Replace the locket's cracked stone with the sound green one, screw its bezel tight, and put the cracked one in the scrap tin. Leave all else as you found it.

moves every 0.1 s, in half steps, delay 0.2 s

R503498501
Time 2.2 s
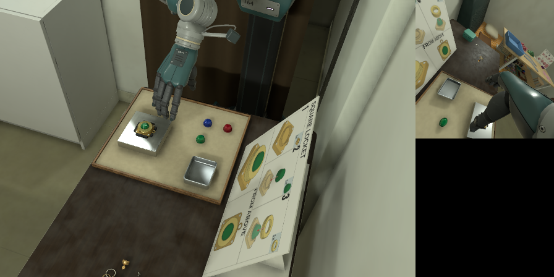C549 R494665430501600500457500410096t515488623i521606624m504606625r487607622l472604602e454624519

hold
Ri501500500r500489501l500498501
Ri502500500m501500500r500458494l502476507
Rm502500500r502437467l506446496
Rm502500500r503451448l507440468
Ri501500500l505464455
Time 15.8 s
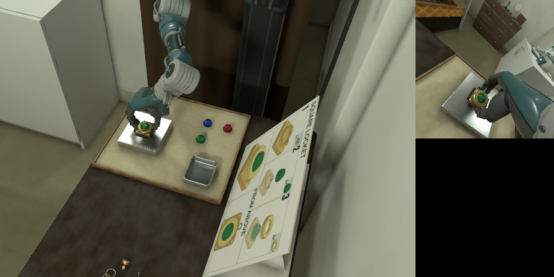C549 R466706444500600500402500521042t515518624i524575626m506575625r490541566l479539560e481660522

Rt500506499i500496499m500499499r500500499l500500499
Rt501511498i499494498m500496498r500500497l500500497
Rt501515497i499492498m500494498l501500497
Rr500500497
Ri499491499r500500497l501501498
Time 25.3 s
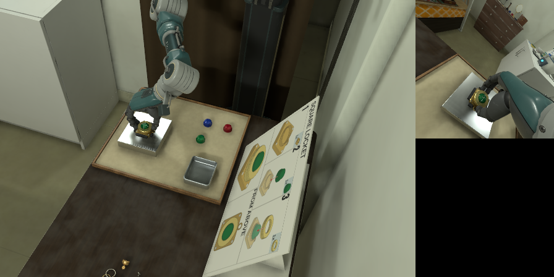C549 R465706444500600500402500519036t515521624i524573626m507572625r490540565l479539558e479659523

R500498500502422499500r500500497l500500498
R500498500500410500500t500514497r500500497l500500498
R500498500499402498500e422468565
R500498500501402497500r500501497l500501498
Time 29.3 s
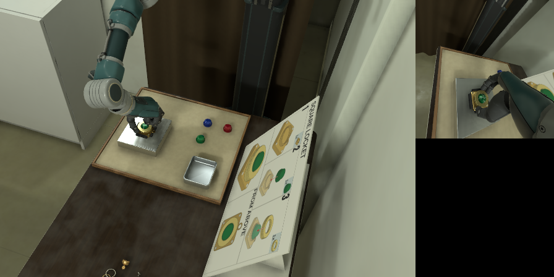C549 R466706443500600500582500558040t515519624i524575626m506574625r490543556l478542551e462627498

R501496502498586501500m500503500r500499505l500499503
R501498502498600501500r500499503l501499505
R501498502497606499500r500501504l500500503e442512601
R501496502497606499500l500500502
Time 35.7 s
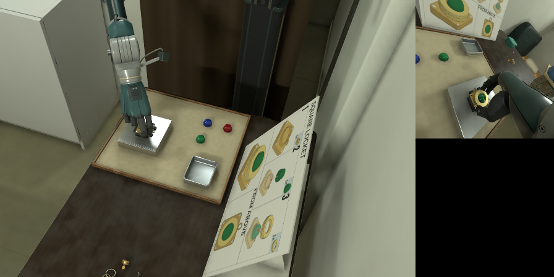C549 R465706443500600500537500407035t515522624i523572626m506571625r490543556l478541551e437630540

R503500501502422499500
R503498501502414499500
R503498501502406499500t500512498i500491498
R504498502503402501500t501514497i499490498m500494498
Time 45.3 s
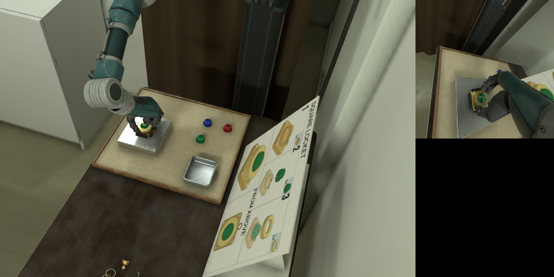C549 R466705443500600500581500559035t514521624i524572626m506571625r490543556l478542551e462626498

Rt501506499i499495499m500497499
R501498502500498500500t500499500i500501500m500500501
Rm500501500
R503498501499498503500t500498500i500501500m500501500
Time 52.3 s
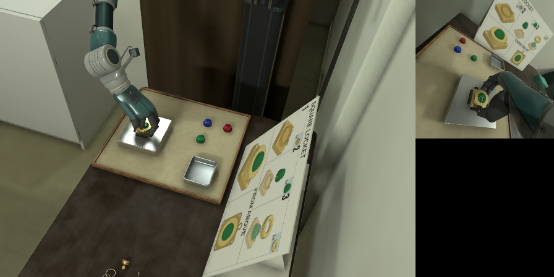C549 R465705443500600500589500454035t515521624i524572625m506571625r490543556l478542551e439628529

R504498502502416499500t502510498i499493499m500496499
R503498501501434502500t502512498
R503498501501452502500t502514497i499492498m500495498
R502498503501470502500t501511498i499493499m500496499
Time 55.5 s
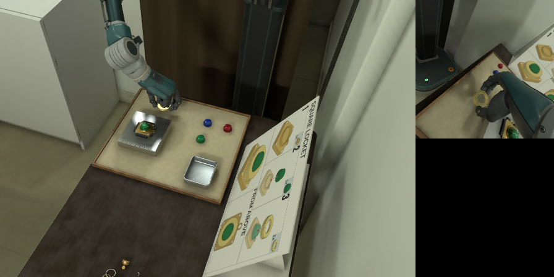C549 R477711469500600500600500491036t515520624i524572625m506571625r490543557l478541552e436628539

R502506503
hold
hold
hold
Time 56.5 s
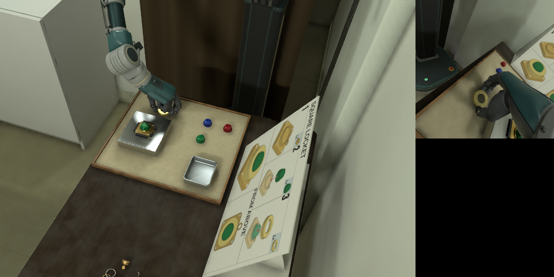C549 R477714469501600500600499491037t515519625i524573625m506571625r490543558l478541553e438631539

R503486501501506502500t500494500i500506500m500508500r500500502l500500502
R502470499499514503500t500496500m500506500r500500503l500500503
R502452499498524501500t500498500m500503500r500498505l501498505
R503440501500530500500i499500500r500498504l501498503e474466531
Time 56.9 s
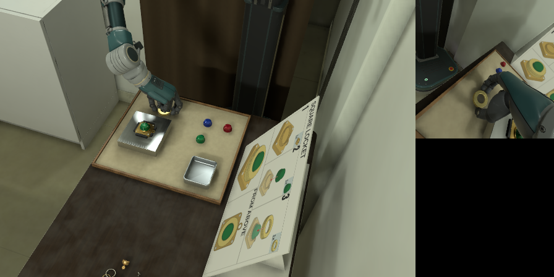C549 R478713469500600501599500490046t515516625i524577625m506576625r490542559l478541553e438630539

R500440496500532500500r500498503l500499503e476464527
R495450487499534498500r500500502l500500502
R489470472499536498500r500500502
R481488458500536500500i501500500
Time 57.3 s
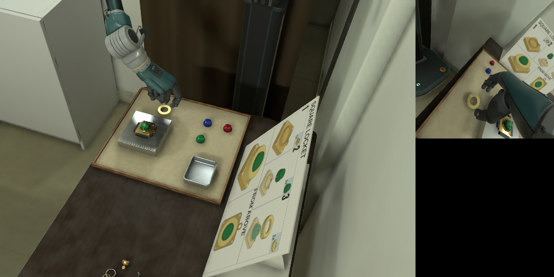C549 R477702468500600500595500470051t515514624i523579625m506579625r490540564l479539558e433624545

R479498450499538503500
R479500450498538501500
R477498451498538501500
R477498451498538501500
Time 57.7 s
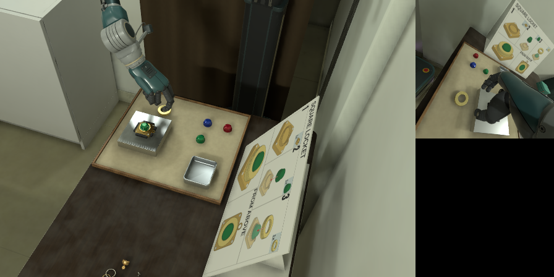C549 R473698460500600500584500445050t515514624i524579625m506579625r490540566l479539560e432623545

R477498451498538501500
R478500453500538500500e503498477
R484508463500534500500e504498479
R492516477498528501500
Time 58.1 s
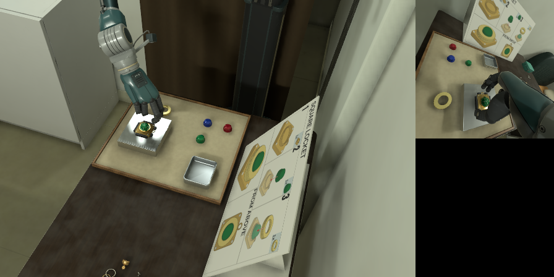C549 R468698449500600500565500424050t515514624i524579625m506579625r490540566l479539560e433624542

R497522490499520503500
R502524499499514503500
R504520502498510501500
R504514502
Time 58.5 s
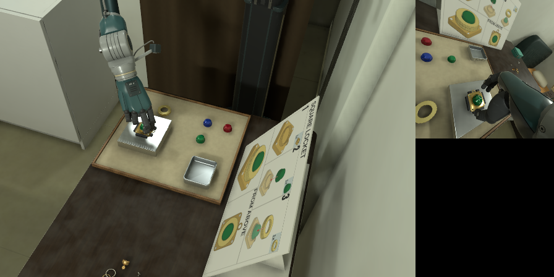C549 R465702443500600500547500412050t515514624i524579625m506579625r490540566l479539560e434624538

hold
hold
hold
hold
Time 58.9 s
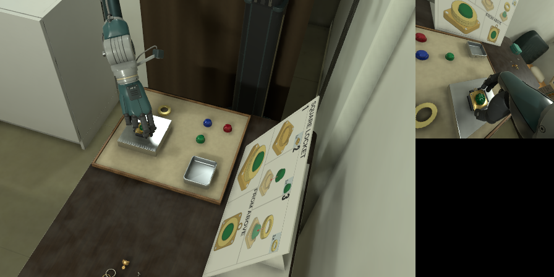C549 R465705443500600500543500410050t515514625i524579625m506579625r490540566l479539560e435626539

hold
R503500501500498500500t500506500i500494500m500495500
R503500501500496500500t500511500i500489500m500489500
Rt500512500i500488500m500488500
Rt500511500i500488500m500488500
Rt500510500i500495500m500495500
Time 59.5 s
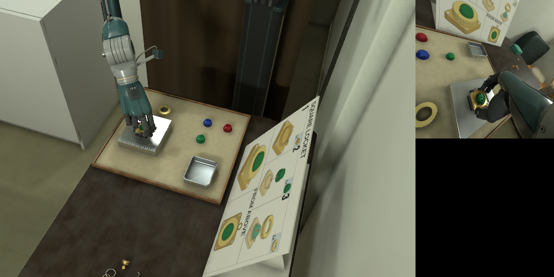C549 R465705443500600500544500410040t515519625i524573625m506574625r490540566l479539560e435626538

Rt500504500i499495500m500495500
Rt500500499i499499500m500499500
Rt500503499i499496499m500497499l500500499
Rt501509498i499495499m500496498r500500497l500500497
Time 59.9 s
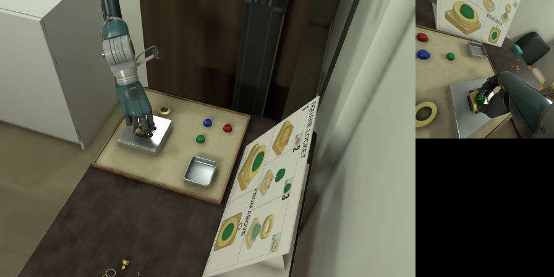C549 R465705443500600500545500410020t515529625i524564626m506564626r490540566l479539560e435626538

R501500502l501500497
Ri500495499m500494498r500500497
Rt500508498r500500497l501501498
Ri499494498l501500498
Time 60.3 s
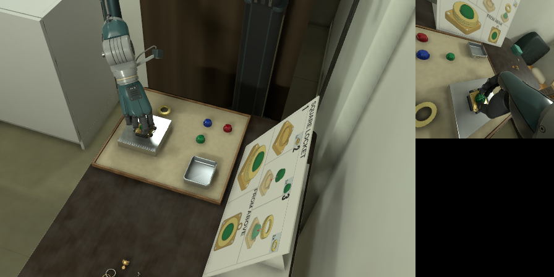C549 R465705443500600500545499410018t515530624i524563626m506564626r490540563l479539557e435626538

Rr500500497l500500498
Rr500500497l500500498
hold
R503498501r500501498l500501498
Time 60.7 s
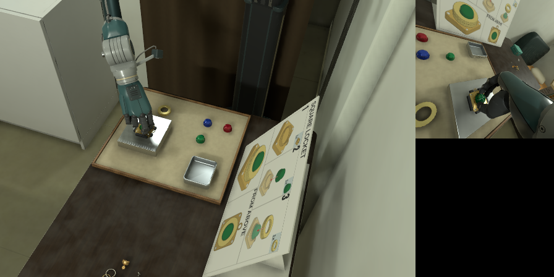C549 R465705443500600500545499410018t515530624i524562626m507564626r490540561l479540555e435626538

R503496501
R503484501501502502500
R504470500500504500500t501508498r499501499l500501499
R520462486500504500500
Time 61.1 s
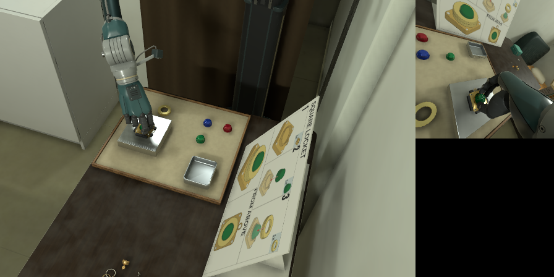C549 R465705443500600500545500410018t515530624i524562626m507564626r491541558l479541552e435626538

R541464470500504500500t501507498i499496499m499497499r499501499
R564476450500504500500r500501499
R577490438500506500500i500495499r500501500
R586498433500506500500e539520427
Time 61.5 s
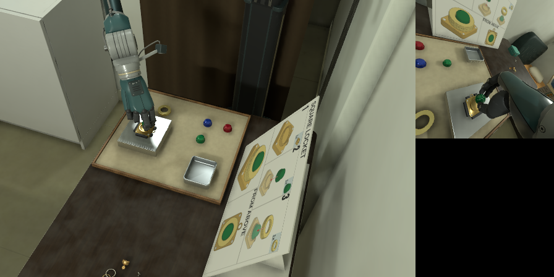C549 R468698441500600500542500409017t515530624i524562626m506562625r490542557l478542551e435624537

R587500435498506501500e545518426
R585498436498506501500t501508498i499494498
R584498437500506500500r500501499
R583498435500506500500
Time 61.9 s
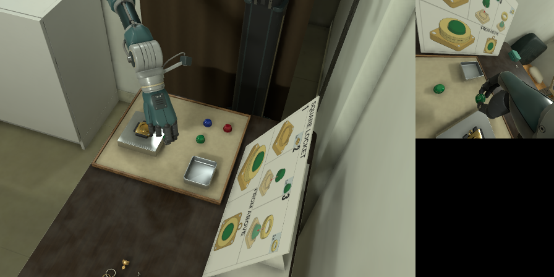C549 R486697426500600500538500408016t515531624i525562626m506561625r490542557l478542551e443628522

R580502439498504501500
R559518458
R531534478498502501500
R510532494
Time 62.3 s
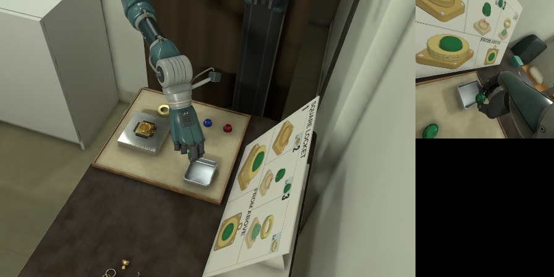C549 R503697413501600501534500406016t515531624i525562626m506561625r490543556l478542551e457632507

R503518501t501506498i498495498m501498499
Rt501505499i499496499m501499500r500499501
Rl500500501
Rm500499499r500499501
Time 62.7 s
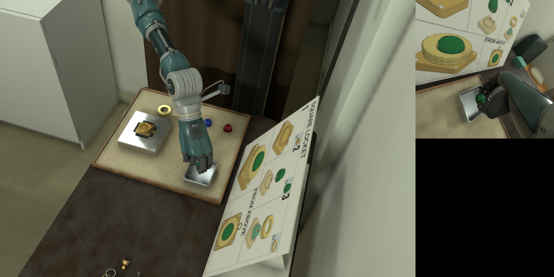C549 R507703409500600500534500406016t515531624i525562626m506561625r490543556l478542551e462635504

Rr500500501
hold
hold
R502514503
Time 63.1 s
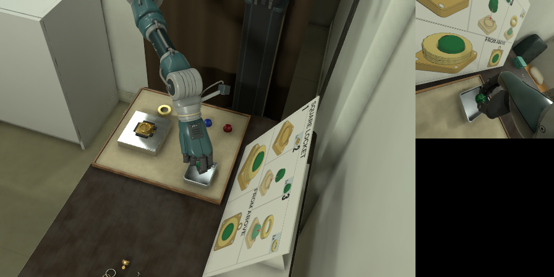C549 R507703409500600500534500406017t515530624i524562626m507562625r490542557l478542552e463635504

R500528504
R500534504
R502532503
R502526503e510504494
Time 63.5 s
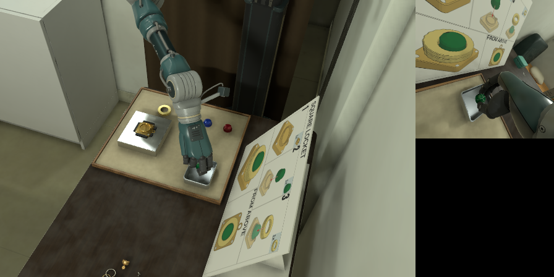C549 R507707410500600500534500406017t515530624i524562626m507562625r490542558l478542552e463636505

R503516501
R503506501
hold
R501500502
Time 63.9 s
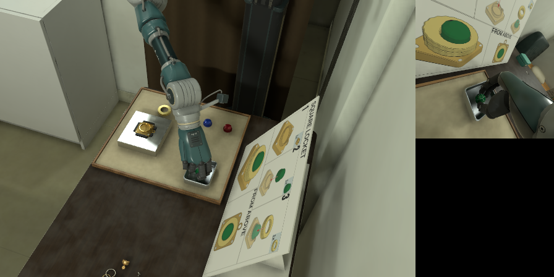C549 R506712410500600500533500406017t515530624i524562626m507562625r490542558l478542552e465637504

hold
Rt501504499i499496499m500499500l501499501
R503500501500498500500t500501500i500499500l500500501
R503500501500496500500t500499500i500501500m500501500l500501500
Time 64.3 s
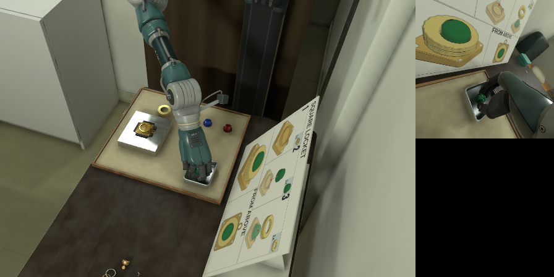C549 R507712410500600500534500406017t515530624i524562626m507562625r490542558l478542552e466638504

Rt500499500i500502500m500502500l500501499
Rt500498500i500502500m500503500
Rt500498500i500503500m500503500
R501496502t500497500i500503500m500503500
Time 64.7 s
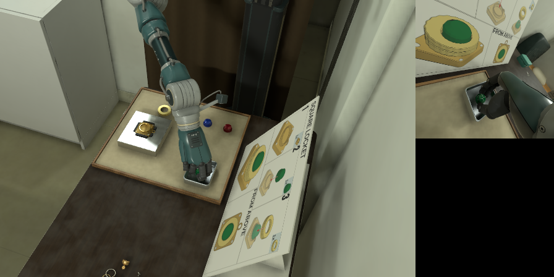C549 R507712410501600500535500406020t515528624i524564626m507563625r490542558l478542552e466637504

R501482502t500498500i500504500r500500502l500499501
R503466505501502502500i500502500m500502500l501498504
R504456523i499501500r500497504l500499503
R503456546500498500500r500498504l500500503
R502472572500494500500l500500503
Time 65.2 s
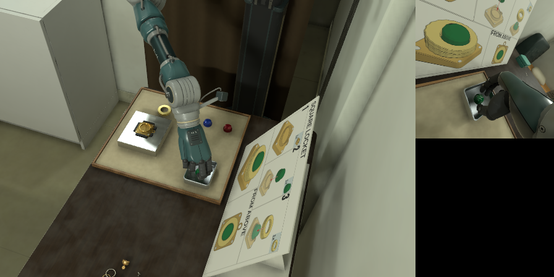C549 R507709410500600500535500406027t515526624i525568626m507567625r490542559l478541554e464636504

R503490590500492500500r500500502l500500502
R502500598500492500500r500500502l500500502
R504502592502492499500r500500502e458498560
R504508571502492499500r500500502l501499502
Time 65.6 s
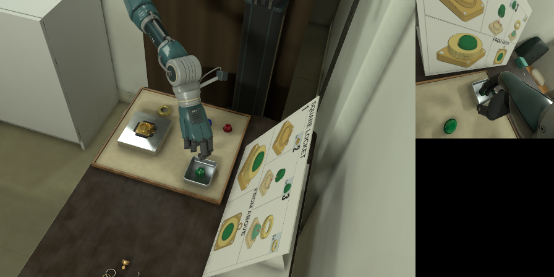C549 R506703424500600499538500407027t515525624i524568626m507568625r490540563l478540557e453636515

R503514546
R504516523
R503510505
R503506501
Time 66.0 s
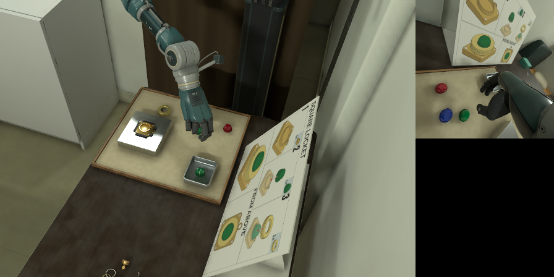C549 R506705440500600500542500409028t515525624i524568626m507568625r490540566l479539560e447637526

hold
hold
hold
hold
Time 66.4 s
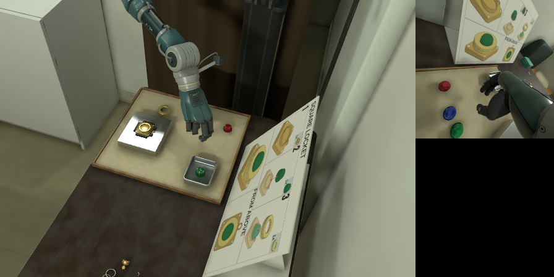C549 R507706441500600500542500409028t515525624i524568626m507568625r490540566l479539560e447637526

R498498517t500497500i500503500m500503501
R495500535
R490500556m500503500
R487500567
R488500564
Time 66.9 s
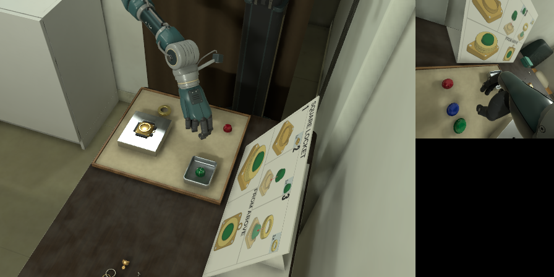C549 R506706444500600500542500409032t514523625i524571626m507570626r490540566l479539560e446637530

R492500551
R496500530
R499502514
hold
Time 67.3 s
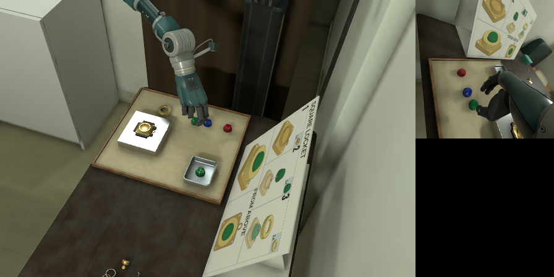C549 R503706457500600500542500409034t514523624i524571626m507571625r490540566l479539560e441636541

hold
R503498501
hold
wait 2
R500510500
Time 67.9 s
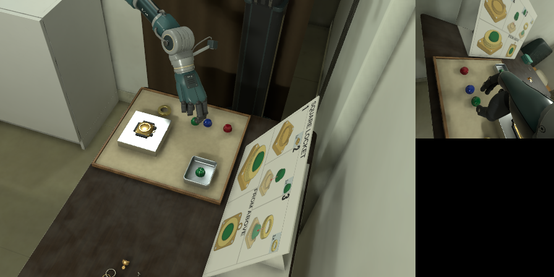C549 R502706459500600500542500409034t514523624i524571626m507571625r490540566l479539560e441636542

R498522501
R499524503500498500500
R500522500
R503520501
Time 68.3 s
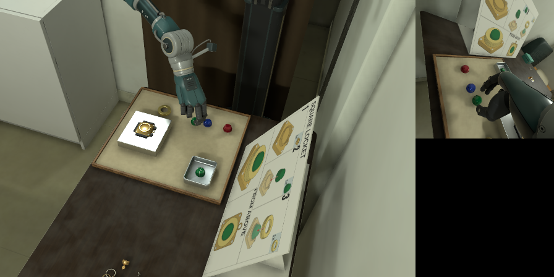C549 R502709459500600500542500409034t514523624i524571626m507571625r490540566l479539560e441637542

R503516501
R501508502
hold
hold
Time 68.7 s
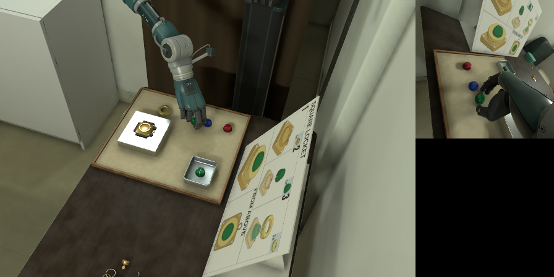C549 R502713459500600500543500410034t514523624i524571626m507571625r490540566l479539560e442638542

R503500501
Rt501504500i500496500m500497500
R503500501500498500500t501506500i500493500m500492500
R503500501500496500500t500506500m500490500
Rt500505500i500493500m500495500
R503500501t500504500m500496500
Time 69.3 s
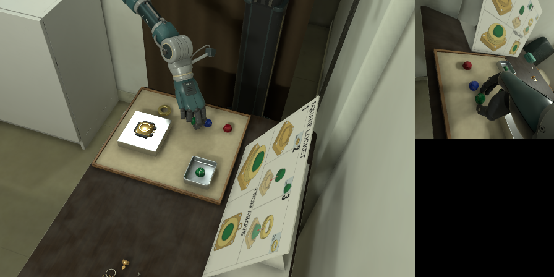C549 R502714459501600500543500410027t515526625i524568626m507568625r490540566l479539560e442638542

Rt500500499i500498500m500499500
Rt501505498i499497498m500497499r500500499l500500499
Rt501509497i499495498m499496498r500500497l500500497
Rl501500497
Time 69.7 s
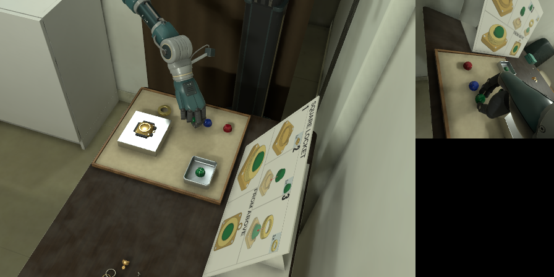C549 R502714459500600500544500410018t515529625i524563626m507562626r490540566l479539560e442638542

Rt500505499i500497499m500498499r500500497
Rr500500497l500500498
R503498501r500500497l500500498
R503494501l500500498
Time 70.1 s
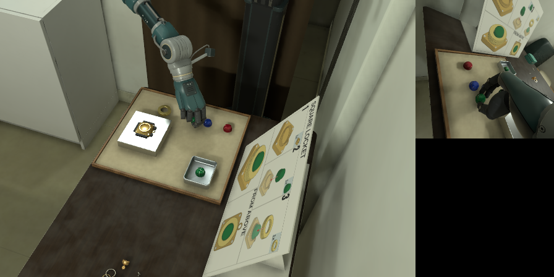C549 R502714459500600500544500410017t515530624i524563626m506561625r490540563l479539557e442638542

R503478501
R500458500t501505499r500501499l500501499e485478497
R495434496500502500500e477468497
R483426491501504502500e474462499
